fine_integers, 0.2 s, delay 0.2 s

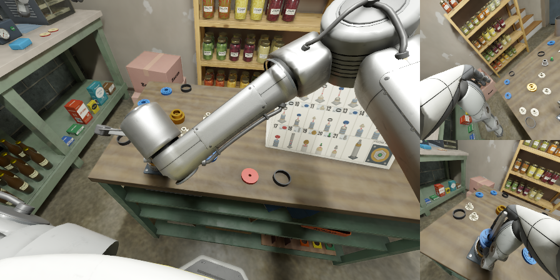R 390 282 94, -8 29 -95, 98 21 -2, 30, tips 14 19 123, 17 81 124, 7 48 68, -11 47 60. L 474 466 413, 0 0 -100, -100 0 0, 104, tips 9 10 133, 25 -112 135, 6 -113 135, -11 -113 131. Base. Camera 128 26 511, 62 18 -76, 28 -96 0
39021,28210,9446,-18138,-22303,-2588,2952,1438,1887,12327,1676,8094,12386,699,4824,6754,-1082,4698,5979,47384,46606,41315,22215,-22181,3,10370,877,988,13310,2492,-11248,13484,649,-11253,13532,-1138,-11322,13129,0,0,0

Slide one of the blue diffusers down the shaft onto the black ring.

38969,28158,8749,-18142,-22295,-2587,1460,1529,2954,12164,1843,7007,12090,697,4826,6745,-1081,4706,5982,47386,46591,41322,22228,-22188,-2,10370,877,988,13310,2492,-11248,13484,649,-11253,13532,-1138,-11322,13129,0,-1,0
